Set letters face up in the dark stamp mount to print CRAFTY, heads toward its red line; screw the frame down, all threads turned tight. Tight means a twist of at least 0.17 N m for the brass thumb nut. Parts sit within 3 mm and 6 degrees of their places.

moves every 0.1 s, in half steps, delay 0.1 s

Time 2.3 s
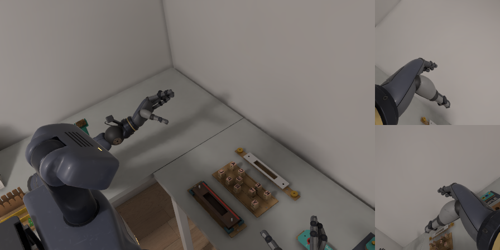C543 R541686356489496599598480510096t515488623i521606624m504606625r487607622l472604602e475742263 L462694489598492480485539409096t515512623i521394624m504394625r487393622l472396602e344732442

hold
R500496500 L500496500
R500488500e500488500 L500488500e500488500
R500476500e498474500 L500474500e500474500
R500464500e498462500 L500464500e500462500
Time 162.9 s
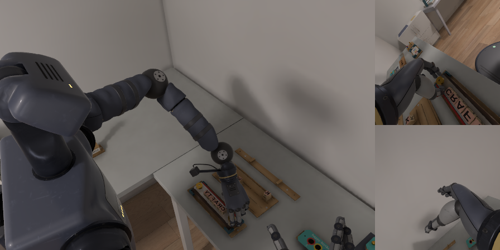C543 R539644332509496600598480491096t515488623i521606624m504606625r487607622l472604602e457700253 L510753410501600495465505593032t515476624i524429625m507430625r490459562l478461556e458656472

L499498496500448500500r500500502l501500502
L499500496500452500500
L500498498500450498500r500501501l500500502e537458472
L498498500500446498500r500501501e519482484
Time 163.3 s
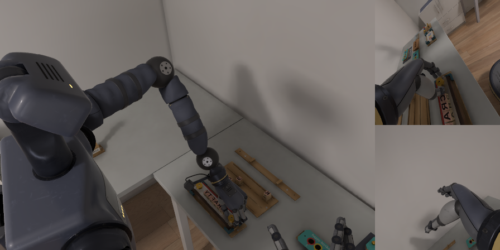C543 R540644331509496600598480491096t515488623i521606624m504606625r487607622l472604602e457700253 L510753409503600495431505573031t515476624i524430625m507430625r490459565l479461558e464644469

L496500503500440500500e510502490
L498502502500438502500e500520498
L500502500500428502500e484548510
L502500498502408500500e463592516
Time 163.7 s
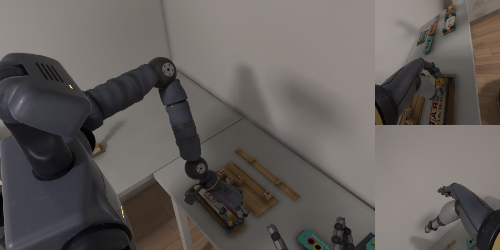C543 R539644332509496600598480491096t515488623i521606624m504606625r487607622l472604602e457700253 L510753409505600497407505535031t515476624i524430625m507430625r490460566l478461559e466644467

L498500498502392502500e460622502
L496502503502384502500
L498502500502388500500e513588446
L502500498502402500500
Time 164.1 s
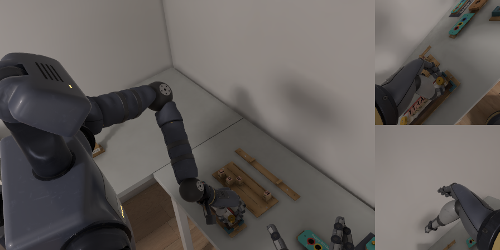C543 R539644332509497600598480491096t515488623i521606624m504606625r487607622l472604602e457700252 L510753409504600502409504458031t515476624i524430625m507430625r490460566l478461559e460665466

L503500495500424500500
L502500498500456500500e512524469
L500500502502482498500
L500500502502494498500
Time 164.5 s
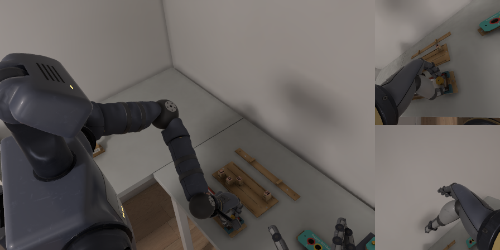C543 R540644331509496600598480491096t515488623i521606624m504606625r487607622l472604602e457700252 L510753409502600503437504422031t515476624i524430625m507430625r490460566l478461559e463676456

hold
hold
hold
Lt500496500i500504500m500505500
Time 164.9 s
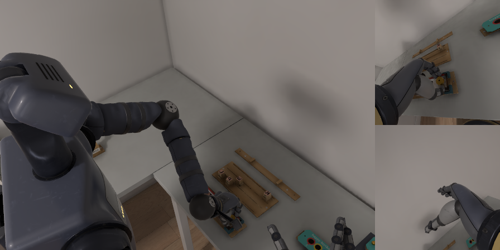C543 R540644331509496600598480491096t515488623i521606624m504606625r487607622l472604602e457700253 L510754409503600504439505421031t515476624i524430625m507430625r490460566l478461559e464676456

hold
Lt500496500i500504500m500505500
Lt500497500i500504500m500505500
Lt500497500i500505500m500505500
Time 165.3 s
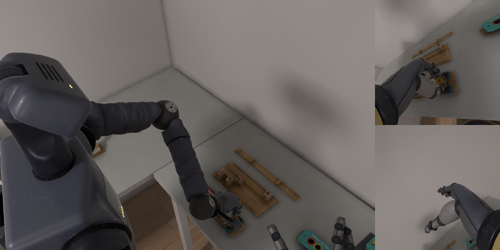C543 R540644332509496600598480491096t515488623i521606624m504606625r487607622l472604602e457700253 L510753409503600504438505421023t515472624i524434625m507435625r490460566l478461559e464676456

Lt500497500i500499500m499500500
Lt500501500i500501500m500501500
Lt500497499i499503499m500503499
Lt501493498i499506499m500506498r500500497l501500498
Lt501489497i499506498m499507497
L500500500500510500500r500500497l501499497
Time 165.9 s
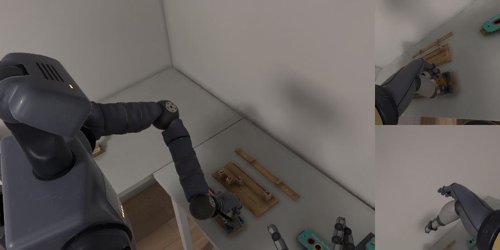C543 R540644332509496600598480491096t515488623i521606624m504606625r487607622l472604602e457700253 L510753409503600504438505421018t515470624i524437625m506438625r490460564l479461558e464676456

L498498500500536500500t500492498m500505498r500500497l501499497
L498498502500564500500t500494499i499504499m500503499r500500497e487460544
L500500502500588500500r500500497l500500498
L501498504498602500500t500493498m500504499r500500497l500500498e474432561
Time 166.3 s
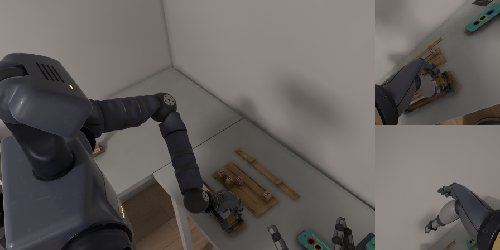C543 R540644331509496600598480491096t515488623i521606624m504606625r487607622l472604602e457700252 L510754409504600503416505446017t516470624i524437625m506438625r490460561l479460555e462672460

L499498504498608500500t500491498i499505499l500500498e462438561
L499500504498610500500t500490497m500505498r500499497l500499498e456454552
L500500502498610498500l500499498
L502500502498610498500t499491497
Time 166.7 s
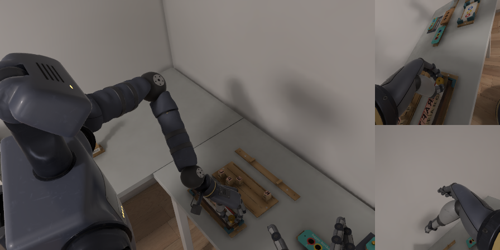C543 R540644331509496600598480491096t515488623i521606624m504606625r487607622l472604602e457700252 L510754409504600499401504512017t516470624i524437625m506439625r490460558l479460553e455660473

L502500502498610498500i499506498r499499499l500499499
L504498501498610498500
L504498501500610500500e560462453
L504498499500608500500r500498499
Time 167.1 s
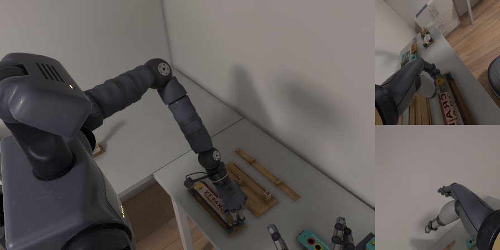C543 R540644331509496600598480491096t515488623i521606624m504606625r487607622l472604602e457700253 L510754409503600495450506586017t516470624i524437625m506439625r490458556l478458551e462646470

L502500500500608500500e538528455
L504498497500610500500e524558460
L502500500500610500500e526568450
L502500500500608500500e531564436
